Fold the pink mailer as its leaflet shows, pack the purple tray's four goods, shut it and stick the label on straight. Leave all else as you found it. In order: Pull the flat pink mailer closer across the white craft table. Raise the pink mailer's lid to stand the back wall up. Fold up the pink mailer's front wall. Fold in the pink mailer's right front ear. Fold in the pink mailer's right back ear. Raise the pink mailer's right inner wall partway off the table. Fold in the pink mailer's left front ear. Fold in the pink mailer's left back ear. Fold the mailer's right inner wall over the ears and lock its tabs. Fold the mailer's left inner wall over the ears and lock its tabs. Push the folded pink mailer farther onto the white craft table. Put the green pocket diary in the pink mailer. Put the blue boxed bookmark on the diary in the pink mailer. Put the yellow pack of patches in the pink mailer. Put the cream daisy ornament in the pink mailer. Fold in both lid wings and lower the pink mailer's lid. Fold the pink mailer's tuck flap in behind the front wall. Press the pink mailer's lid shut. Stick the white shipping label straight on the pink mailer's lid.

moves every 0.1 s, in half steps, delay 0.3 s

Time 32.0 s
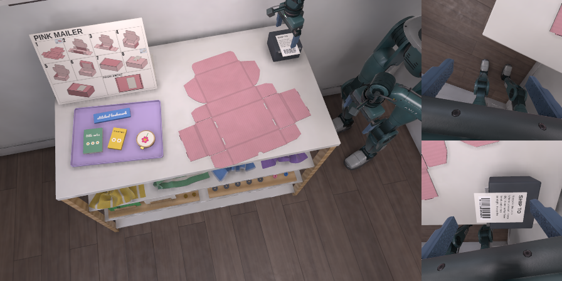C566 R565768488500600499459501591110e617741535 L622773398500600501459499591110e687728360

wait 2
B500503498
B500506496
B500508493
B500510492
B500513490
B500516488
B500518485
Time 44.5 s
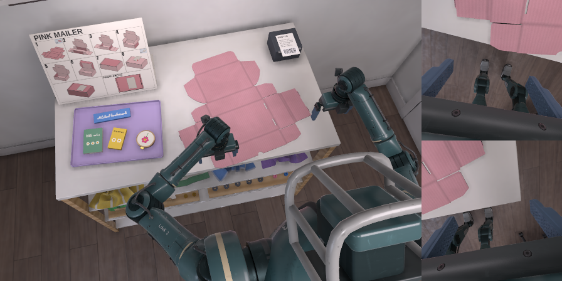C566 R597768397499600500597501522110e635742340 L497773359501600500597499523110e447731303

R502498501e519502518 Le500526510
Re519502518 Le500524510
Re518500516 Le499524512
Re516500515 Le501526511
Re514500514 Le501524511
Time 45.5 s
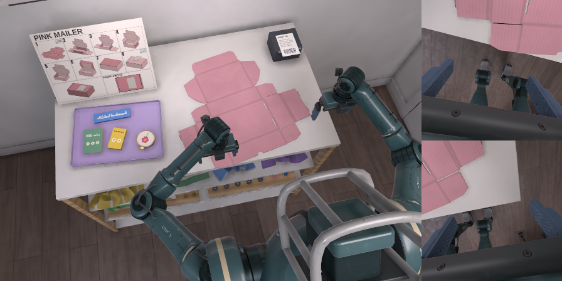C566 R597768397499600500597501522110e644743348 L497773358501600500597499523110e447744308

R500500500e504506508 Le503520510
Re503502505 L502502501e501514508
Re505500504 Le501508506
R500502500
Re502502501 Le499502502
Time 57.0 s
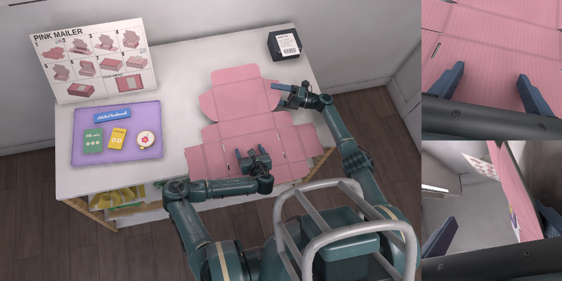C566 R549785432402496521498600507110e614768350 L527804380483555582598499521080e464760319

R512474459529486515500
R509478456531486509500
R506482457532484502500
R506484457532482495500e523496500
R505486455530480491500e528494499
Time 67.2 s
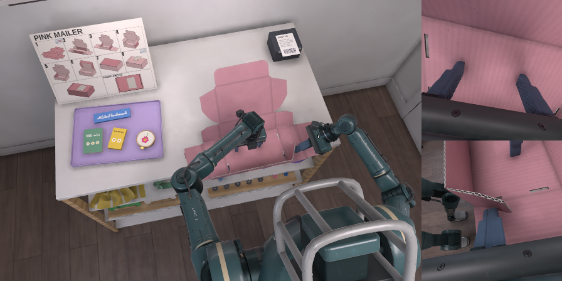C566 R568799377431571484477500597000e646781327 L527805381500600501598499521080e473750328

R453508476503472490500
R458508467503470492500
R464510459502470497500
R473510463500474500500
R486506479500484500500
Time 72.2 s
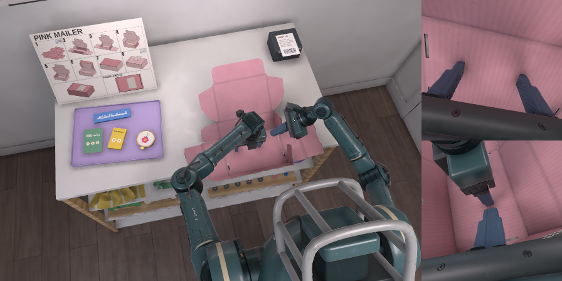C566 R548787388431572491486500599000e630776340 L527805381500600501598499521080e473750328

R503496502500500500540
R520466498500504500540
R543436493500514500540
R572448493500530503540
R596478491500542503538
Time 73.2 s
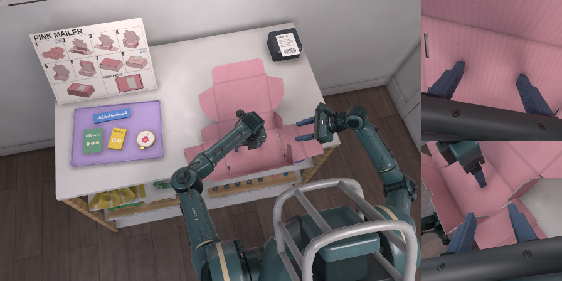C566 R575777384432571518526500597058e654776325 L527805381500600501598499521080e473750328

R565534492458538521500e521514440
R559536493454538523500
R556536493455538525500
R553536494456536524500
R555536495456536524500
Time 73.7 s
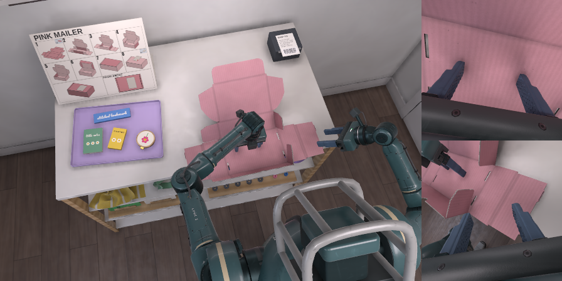C566 R595783380428566523558537573060e664778306 L527805381500600501598499521080e473751328

R555536495456536524500
R552540495458534521500
R544558496464528517500
R531580496473522515500
R508594499487512507500
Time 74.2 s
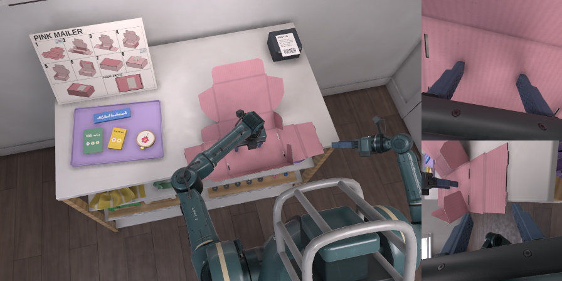C566 R610792379422558524563572530060e665781294 L527805381500600501598499521080e473751328

R489594501
R475588503
R466580504
R453552501
R446520498
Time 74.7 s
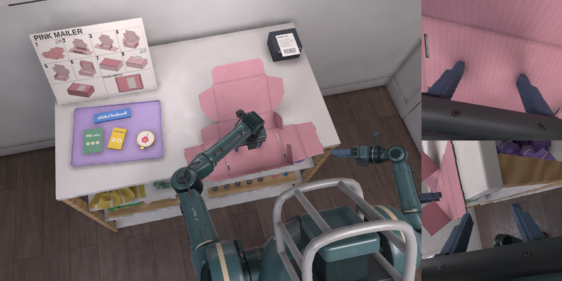C566 R612815378420555525559579514060e659787290 L527805381500600501598499521080e473751328

R451490494
R462468496
R476450499
R484436500
R486426499
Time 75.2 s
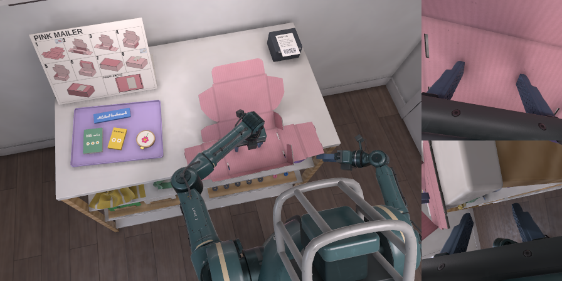C566 R600819377421556525560579514060e654791290 L527805381500600501598499521080e473751328

R478424498
R468424495498500499500
R459424493500500497500
R448430495502502494500
R441438497505502491500e491496544
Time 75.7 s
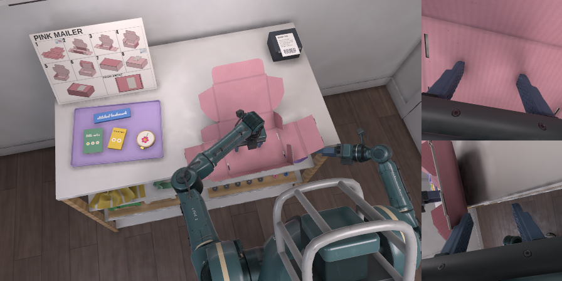C566 R594799376421556525560579514060e658787293 L527805381500600501598499521080e473751328

R437454499503500490500
R437468499500498490500
R448472502498496486500
R462468506498494480500
R490458513498492473500
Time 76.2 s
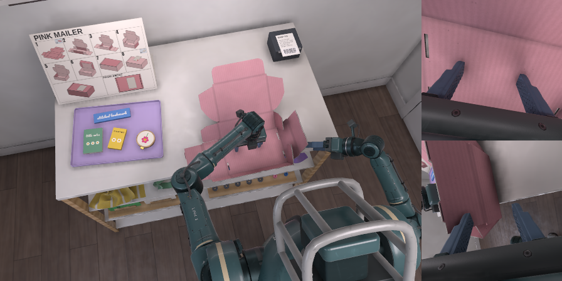C566 R578785375426562526567573515060e656786306 L527805381500600501598499521080e473750328

R514450518496490466500
R524444521494490465500
R522448520496492466500
R514468514497496478500e496454548
R505490507
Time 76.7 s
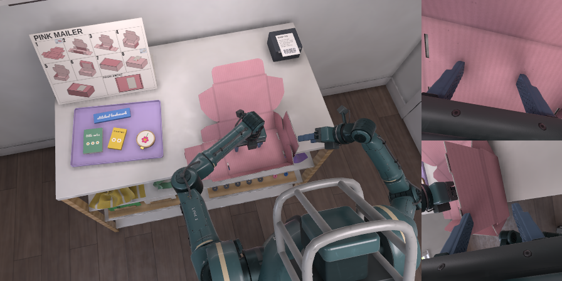C566 R577773378444580519582553519060e652774329 L527805381500600501598499521080e473750328

hold
R499502502
R493502502500498500500 L497518495497502500460
R466504504496498489500e477478533 L495484493497502500460
R438504505493496477500e452454564 L492442494497500500460
R422502502492496471500e436440575 L492402497500498497460
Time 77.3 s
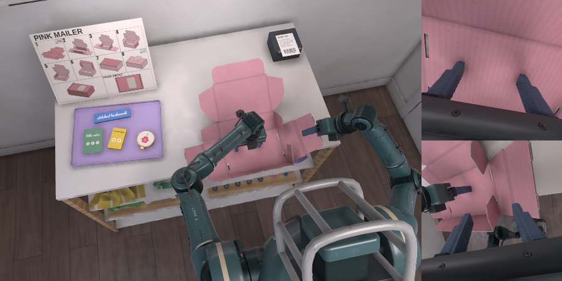C566 R579768379451586517587545520060e651768335 L527805381500600501598499521080e473750328

R424502499494496469500e426438569 L490400490497494498460
R426504500492496471500e422436561 L479422475491478493460
R425506502491496470500e415434553 L465444460483462486460
R425514502492496471500e411438542 L459466452480452484500
R429526503493496474500e418444530 L458480449480450484500e439496465
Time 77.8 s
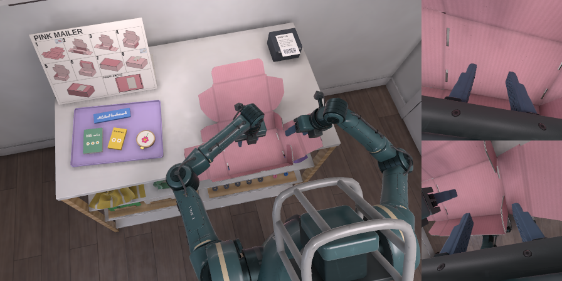C566 R562770380471595509594526521060e634753353 L525787379501600499597499525040e468742328

R446550504495496481500e441460517 L458484449478448483500e433490460
R462570503497498488500e459490506 L458484449478448483500e436498455
R472582503498500493500 L460484451478450483500
R475584503499500494500 L463486450478450483500
R478582503499500494500 L466494446480450480500
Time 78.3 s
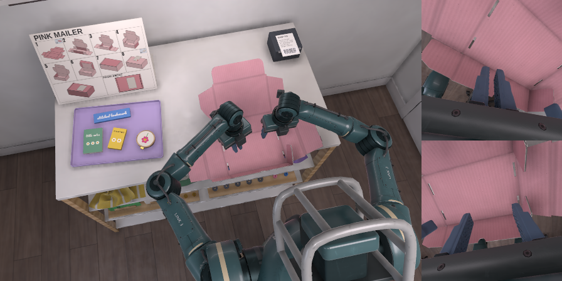C566 R544778381494600501597505523060e616742360 L513779366520597485575494566000e451742318

R480574502 L472504442485452478500
R489562501 L478514437488452473500
R494544501500498500500 L485522435491452470500
R497534500 L488528434492454468500
R498528499 L488532437494456469500
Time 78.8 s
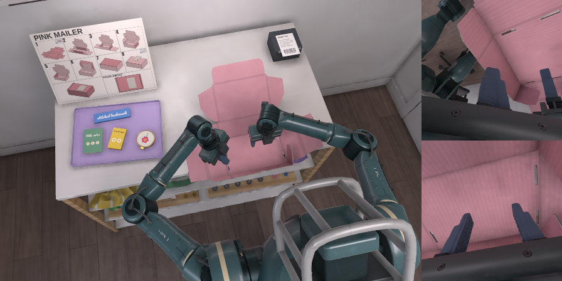C566 R538799382499600500597501522060e609750358 L504777352546588484537497593000e435747297

R500526500 L491544450495458473500
R500524500 L494558465499462476500
R502522501 L495578483500466480500
R502522501500502497500 L496586499500472484500
L498560503500482490500
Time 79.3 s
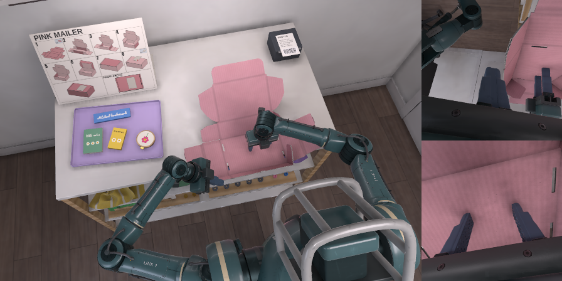C566 R538806382499600500597501523060e608753357 L501787336570571504495499600000e424748266

hold
hold
hold
hold
hold
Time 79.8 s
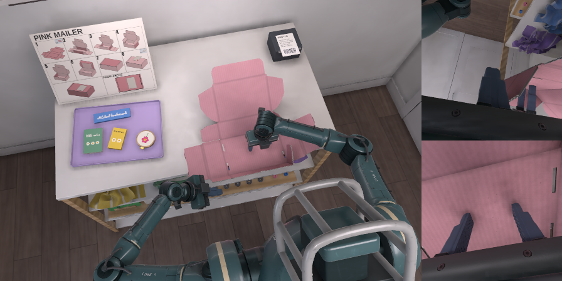C566 R538806382499600500597501523060e608753357 L500800335575564518477500597000e424750261

L499502504
hold
L499502504
hold
hold
L489498524
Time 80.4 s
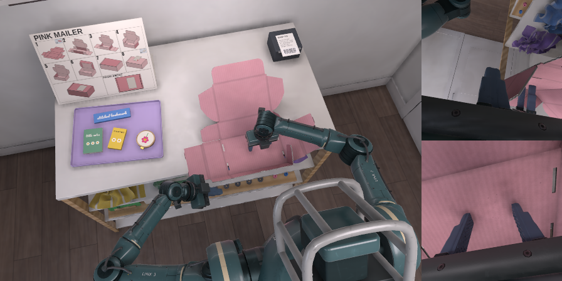C566 R538806382499600500597501523060e608753357 L500800335575564517478500597000e424750261

L480496545
L478494557
L483496558
L489500560499500504500
L497502559498500509500
L510502559496500512500
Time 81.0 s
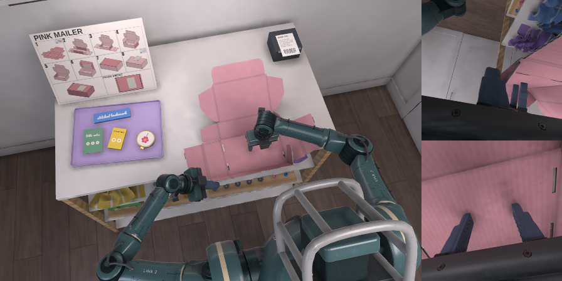C566 R538806382499600500597501523060e608753357 L497799344575564517478500597000e426754268

L521502555496500512500
L533502546498500509500
L542504538501502506500
L549506526499512507500
L550506514497522510500
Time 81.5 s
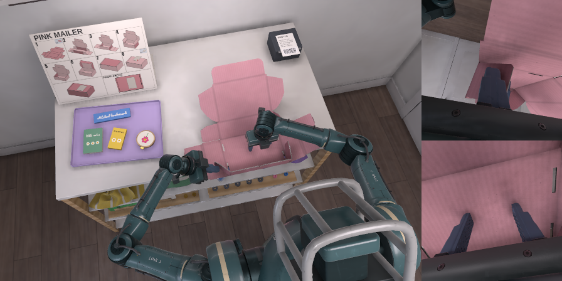C566 R538806382499600500597501523060e608753357 L499798359570570515478500598000e432758283

L550506504499528512500
L553508494500530510500
L549510483499530504500
L544512476500530500500
L527508485500518500500
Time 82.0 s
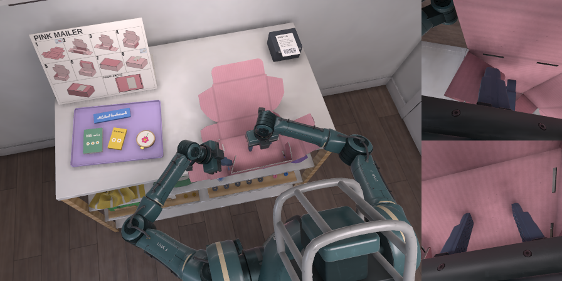C566 R538806382499600500597501523060e608753357 L513799362565576503496500600000e440760297

L507504501498504499500
L478498528499484494500
L454494553501470493500
L442492564500464490500
L442492564500462487500
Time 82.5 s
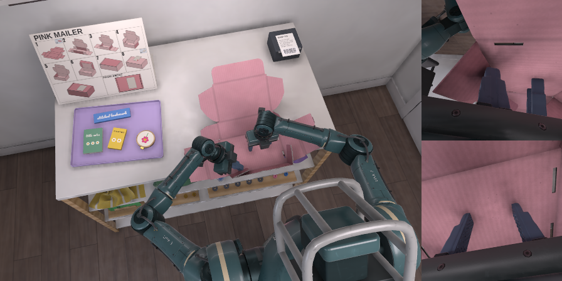C566 R538806382499600500597501523060e608753357 L520801359564576493511500599000e443761300

L434492555501466486500
L424492542504472485500
L415492527504480485500e478492470
L412494518503486487500
L412492525504486488500
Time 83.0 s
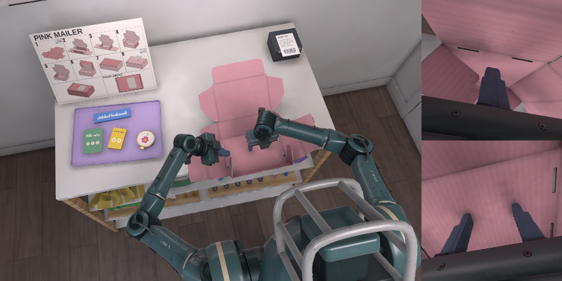C566 R538806382499600500597501523060e608753357 L504798375571569515479500598000e439761294

L416494533504484488500
L426500549503486490500
L439508564502490494500
L462516577500494497500
L480522581500498500500
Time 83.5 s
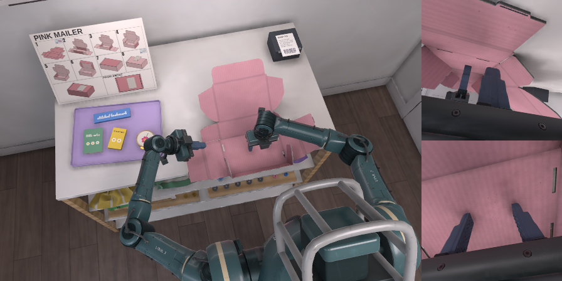C566 R538806382499600500597501523060e608753357 L481796382576559529465500594000e437760292

L504522572
L527518557
L543514529
L551510500
L542500472
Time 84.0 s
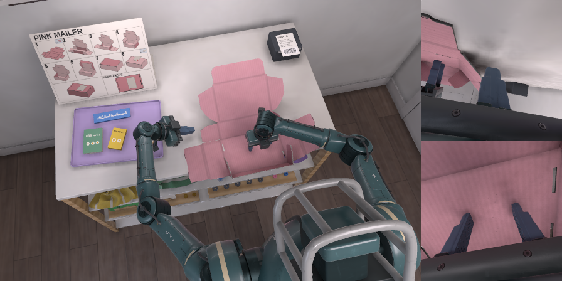C566 R538806382499600500597501523060e608753357 L475800401576557531462500592000e452757313

L529484454e449514439
L525478449e450504440
L532476454
L543476465498496499500
L552478480500492500500
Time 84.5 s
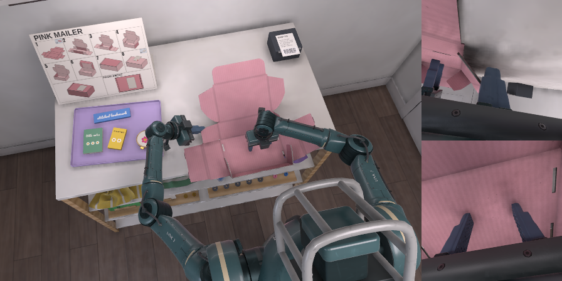C566 R538806382499600500597501523060e608753357 L485798396575557532461500592000e444761302

L559486496501486498500
L561494510500478497500
L555504523497474500500
L550510537496474505500
L543518546494476508500
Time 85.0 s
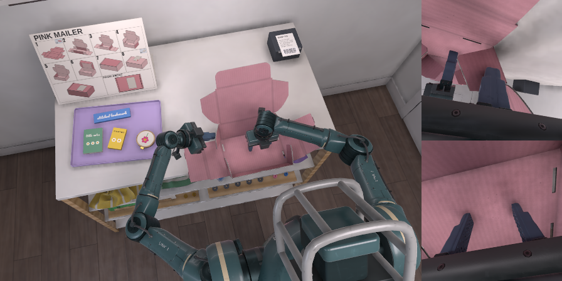C566 R538806382499600500597501523060e608753357 L498792389572557539453500588000e440762295

L534524547493480509500
L521520535494488508500
L507510513
L502502484499506502500
L503496457498518503500e481490482
